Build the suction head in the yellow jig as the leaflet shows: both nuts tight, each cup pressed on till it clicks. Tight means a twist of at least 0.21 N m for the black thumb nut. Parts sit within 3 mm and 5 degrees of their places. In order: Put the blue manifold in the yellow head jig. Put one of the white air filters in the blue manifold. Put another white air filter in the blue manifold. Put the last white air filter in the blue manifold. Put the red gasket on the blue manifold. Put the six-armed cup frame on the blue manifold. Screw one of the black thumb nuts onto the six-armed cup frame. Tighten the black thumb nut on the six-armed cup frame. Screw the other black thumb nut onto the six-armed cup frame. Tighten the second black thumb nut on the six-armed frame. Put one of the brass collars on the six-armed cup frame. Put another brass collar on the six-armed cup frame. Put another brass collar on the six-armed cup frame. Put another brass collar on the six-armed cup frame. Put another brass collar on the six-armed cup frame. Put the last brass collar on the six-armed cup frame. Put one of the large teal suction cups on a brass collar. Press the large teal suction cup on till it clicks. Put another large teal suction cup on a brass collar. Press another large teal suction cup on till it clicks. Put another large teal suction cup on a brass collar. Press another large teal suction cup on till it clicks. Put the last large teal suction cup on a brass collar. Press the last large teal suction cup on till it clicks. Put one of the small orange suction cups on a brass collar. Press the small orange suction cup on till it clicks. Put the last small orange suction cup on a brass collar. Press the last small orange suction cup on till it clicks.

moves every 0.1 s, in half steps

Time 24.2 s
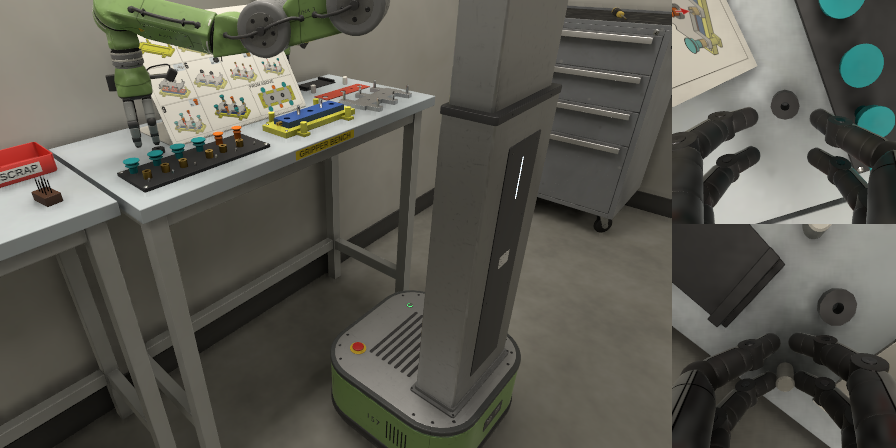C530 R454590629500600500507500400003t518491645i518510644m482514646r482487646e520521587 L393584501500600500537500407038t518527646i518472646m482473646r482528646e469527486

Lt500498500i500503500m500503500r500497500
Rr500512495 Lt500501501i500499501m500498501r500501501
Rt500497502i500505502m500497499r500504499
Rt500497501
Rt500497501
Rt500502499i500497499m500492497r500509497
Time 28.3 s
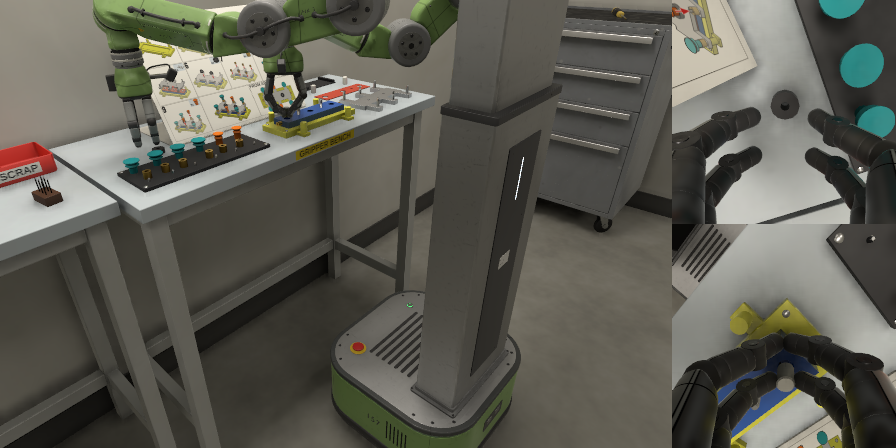C530 R468582535499600500400499492000t518492645i518508644m482515646r482487646e540546545 L393584501500600500537500407037t518526647i518473647m482474647r482527647e469527486

R502508501t500497501
R502508501t500502499i500497499m500491497r500508497
R502508501t500505497i500492496m500487495r500513495
R502508501
Ri500495498
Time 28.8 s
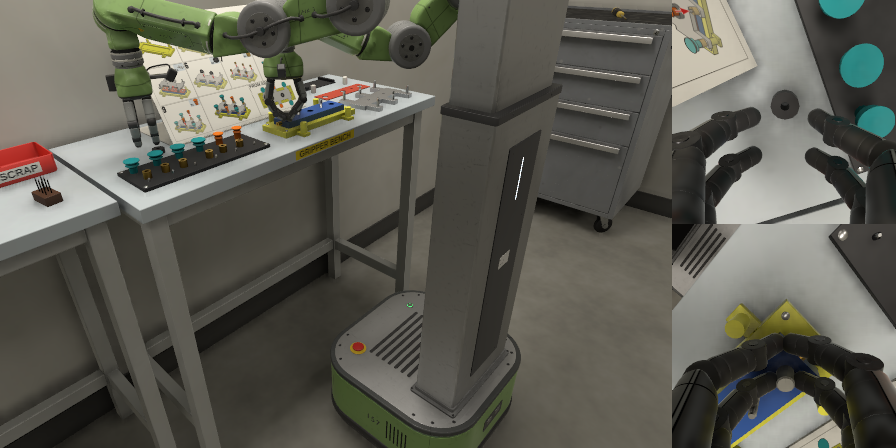C530 R467585535500600500400500492000t518494644i518506643m482514646r482488646e540547545 L393584501500600500537500407037t518526647i518473647m482474647r482527647e469527486

R504502499t500499500i500501500m500492497r500508497
Rt500497502i500505502m500497499r500503499
hold
Rt500499501i500501501m500494498r500505498
Rt500499500i500501500m500495498r500504498
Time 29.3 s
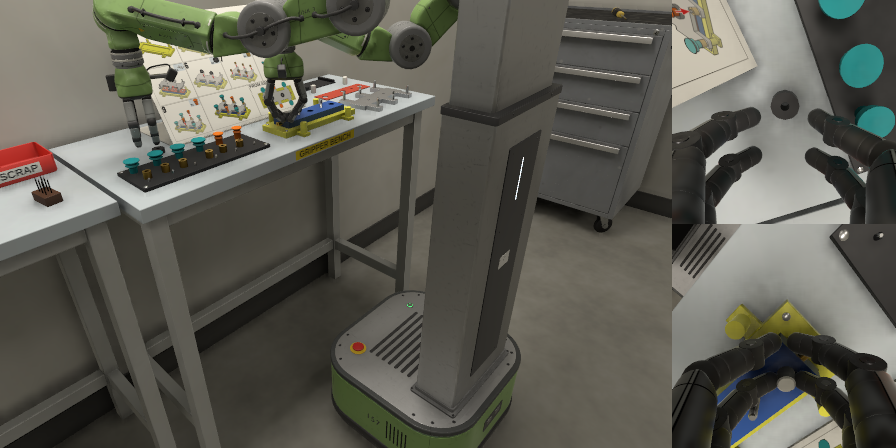C530 R468585535499600500400499492003t518491646i518510645m482516646r482487646e540547545 L393584501500600500537500407037t518526647i518473647m482474647r482527647e469527486

Rt500495500i500504501m500499499r500499499
Rt500489501i500510502m500504500r500493500
Rt500489501i500511502m500506501r500492501
Rm500507501r500492501
Rm500506501r500493501
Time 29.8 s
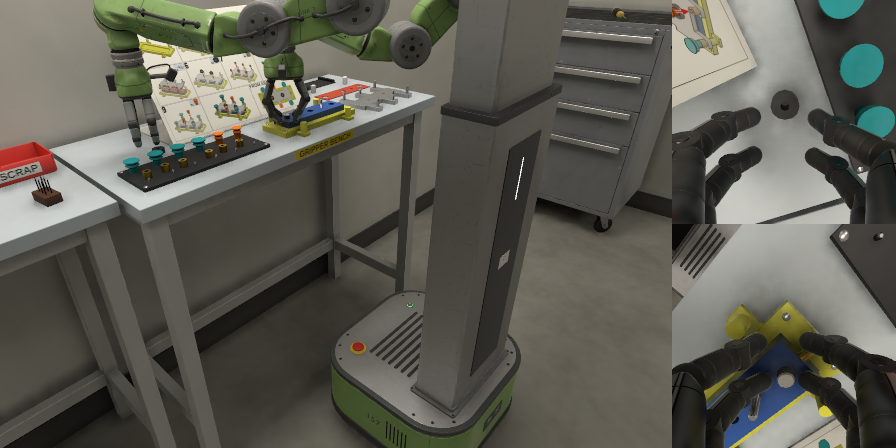C530 R468585535499600500400499492024t518479646i518520646m482519646r482481646e540547545 L393584501500600500537500407037t518526647i518473647m482474647r482527647e469527486

Rm500505501r500494501
Rr500495501
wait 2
R502490501
R502470501
R502450507m500499500r500501500
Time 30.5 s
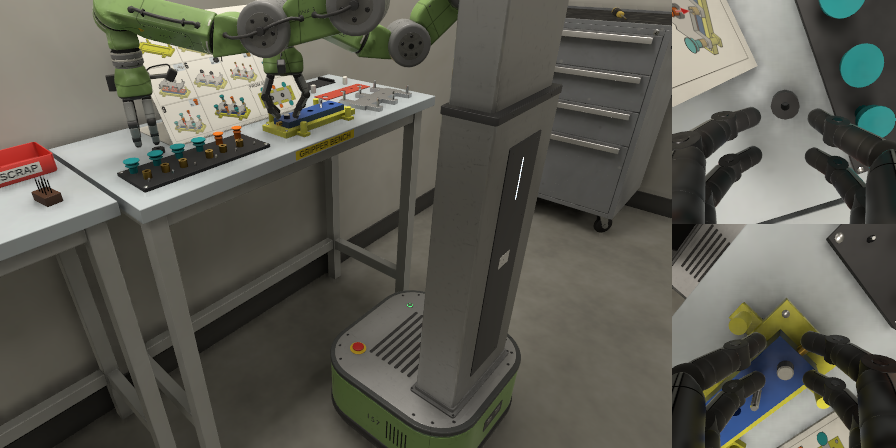C530 R467581535499600500400499492027t518479646i518522647m482524647r482475647e540546545 L393584501500600500537500407037t518526647i518473647m482474647r482527647e469527486

R506440516500504500500r500503500
R509442534500506500500m500498500
R513448556500508500500
R516460582500510500500
R518470603501514498500
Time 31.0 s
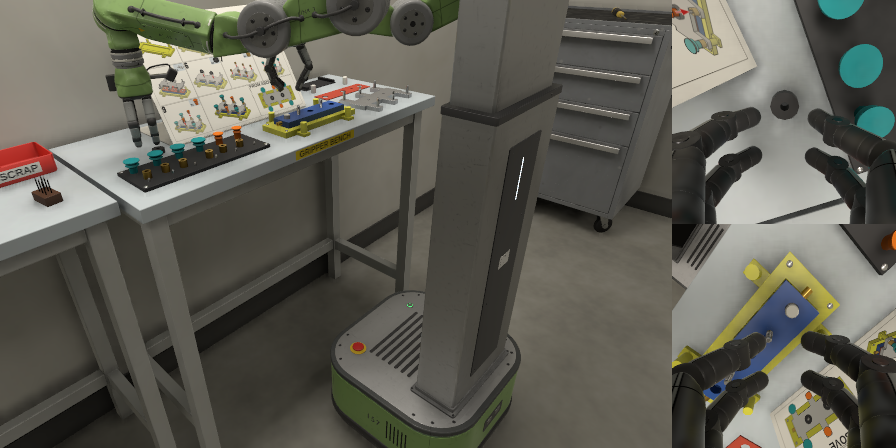C530 R470568550499600500400499499027t518479646i518522647m482522647r482478647e542535549 L393584501500600500537500407037t518526647i518473647m482474647r482527647e469527486

R518482618501516498500
R520490626500518500500
R521496629502520501500
R522498631502520499500
R522498631502520499500
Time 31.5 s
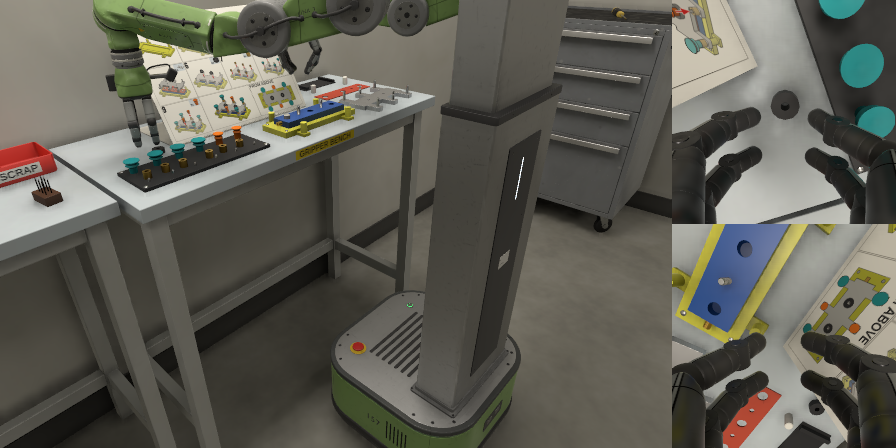C530 R474566579500600500401500514027t518479646i518522647m482522647r482478647e543531560 L393584501500600500537500407037t518526647i518473647m482474647r482527647e469527486

R522500631502520501500
R522504631502520501500
R523508629502518501500
R521514621502516501500
R518522603502514501500
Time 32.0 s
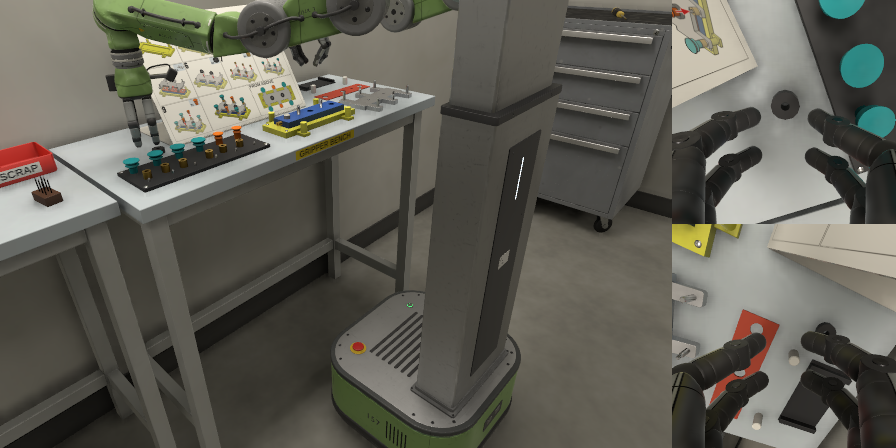C530 R479569616500600499405500532027t518479646i518522647m482522647r482478647e540531574 L393584501500600500537500407037t518526647i518473647m482474647r482527647e469527486

R515532584502512501500
R512540566502510501500
R508544546504506501500
R503544524504504501500
R502534509501504502500
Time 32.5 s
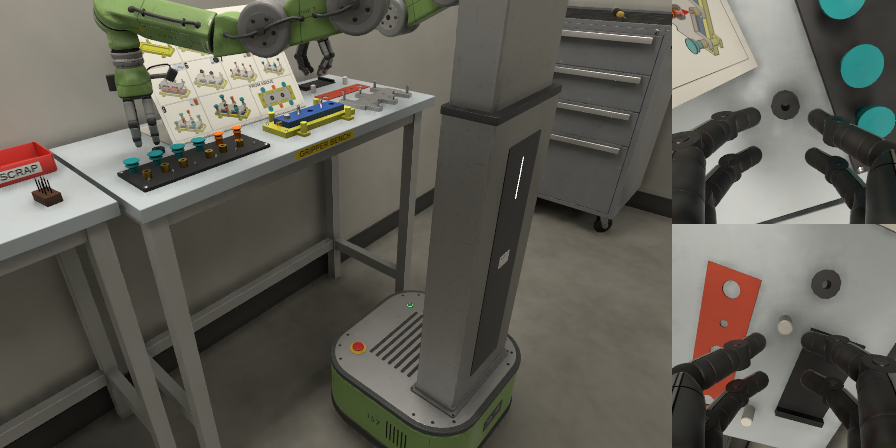C530 R481580629501600500408501538027t518479646i518522647m482522647r482478647e539535581 L393584501500600500537500407037t518526647i518473647m482474647r482527647e469527486

R501516502
hold
hold
hold
R502498499
R502506499
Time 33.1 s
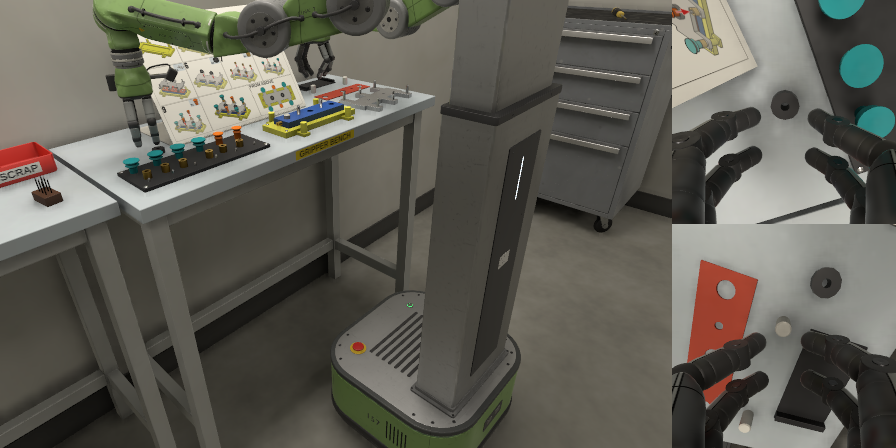C530 R481581629500600500408500539027t518479646i518522647m482522647r482478647e540537581 L393584501500600500537500407037t518526647i518473647m482474647r482527647e469527486

R502518499
R502528499
R502532499
R502530501
R502524501
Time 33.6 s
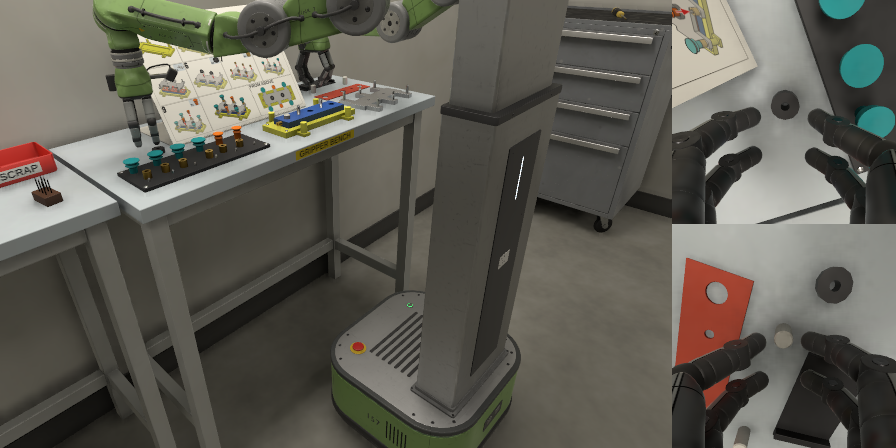C530 R481588629500600500408500539027t518479646i518522647m482522647r482478647e540539581 L393584501500600500537500407037t518526647i518473647m482474647r482527647e469527486

R504514499
hold
hold
R502500499
hold
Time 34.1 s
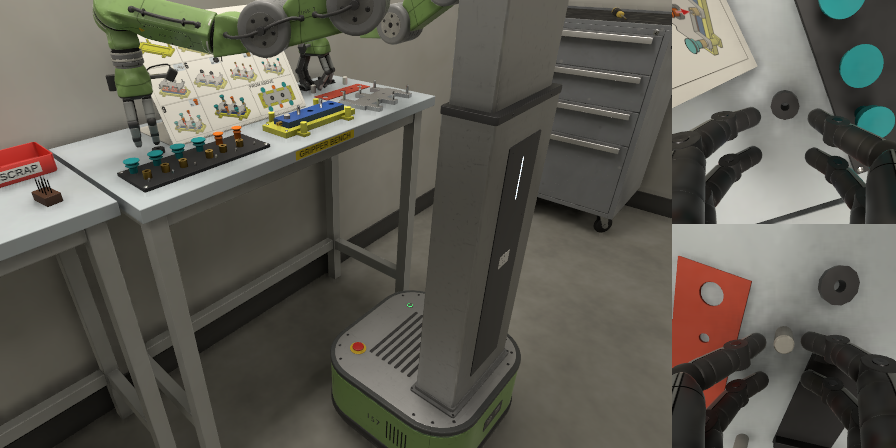C530 R481590629500600500408500539027t518479646i518522647m482522647r482478647e541540581 L393584501500600500537500407037t518526647i518473647m482474647r482527647e469527486

Rt500505500i500495500m500494500r500506500
Rt500510500
Rt500505500i500495500m500494500r500506500
Rt500505500i500495500m500494500r500506500
Ri500495500m500495500r500505500
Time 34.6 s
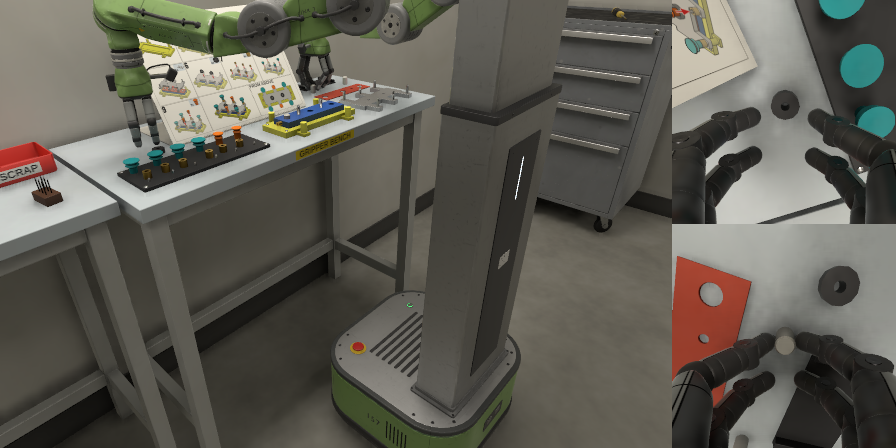C530 R481590629500600500408500539015t518486647i518516647m482515647r482485647e541540581 L393584501500600500537500407037t518526647i518473647m482474647r482527647e469527486

Rt500501500i500498499m500497499r500503499
Rt500504498i500493497m500494497r500506497
Rt500508496i500488495m500490495r500510495
Rt500509496i500487495m500489495r500510495
Rt500509497i500487495r500508497
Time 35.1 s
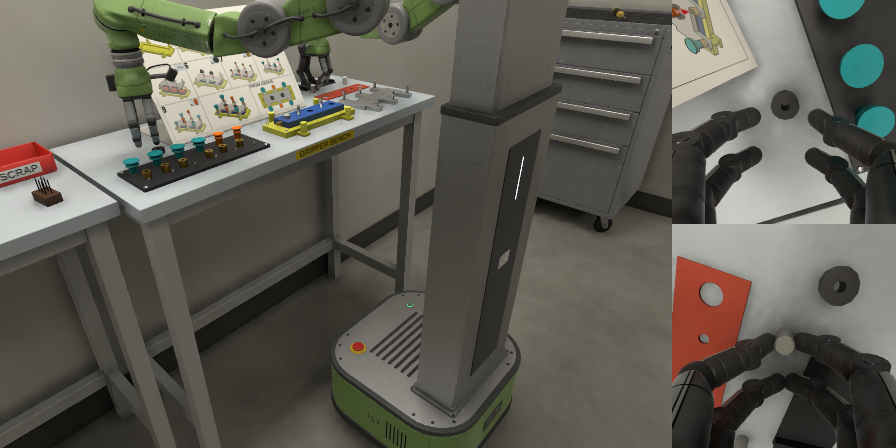C530 R481590629500600500408500539011t518487646i518515646m482506644r482494644e541540581 L393584501500600500537500407037t518526647i518473647m482474647r482527647e469527486

Rt500509497
hold
R502486499
R502466499500498500500
R502450486500494500500
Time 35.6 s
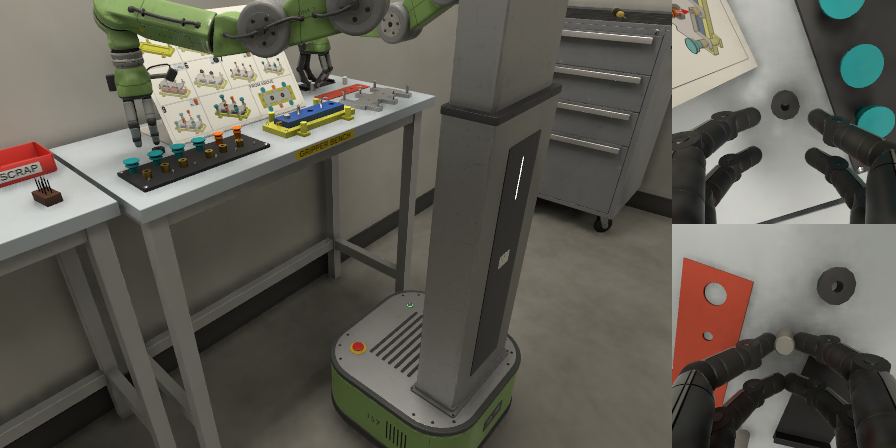C530 R481587629500600500408500539011t518488646i518515646m482506644r482494644e540539581 L393584501500600500537500407037t518526647i518473647m482474647r482527647e469527486

R501440467500488500500
R500444442500482500500
R499456418501476498500
R499470396501470498500
R498482377498464499500
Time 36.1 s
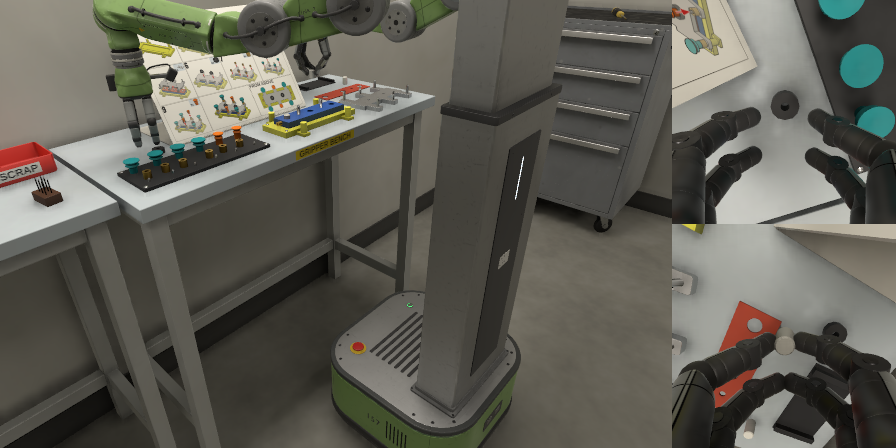C530 R481575612499600501402499522011t518488646i518515646m482506644r482494644e543537572 L393584501500600500537500407037t518526647i518473647m482474647r482527647e469527486

R497490366498460499500
R498496362499458498500
R498498362499458498500
R498502362498460499500
R497508372498464499500
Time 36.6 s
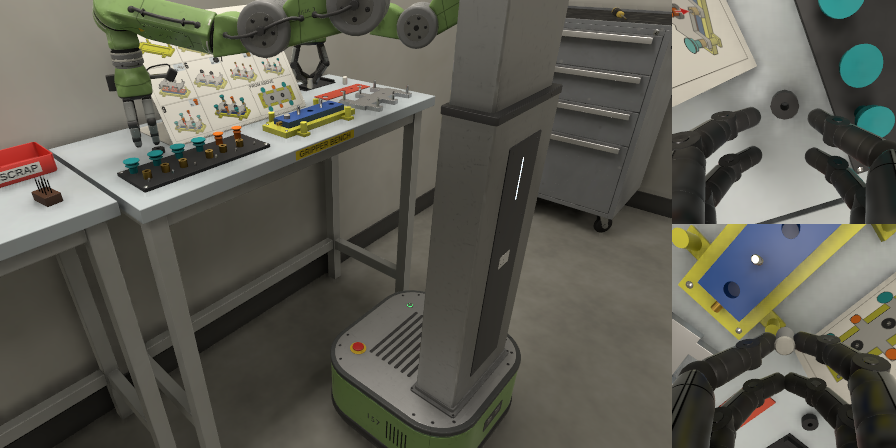C530 R480573581500600501401500489011t518488646i518515646m482506644r482494644e550539557 L393584501500600500537500407037t518526647i518473647m482474647r482527647e469527486

R499516389498470499500
R499526418498478499500
R502536451498488499500
R502532478498494499500
hold
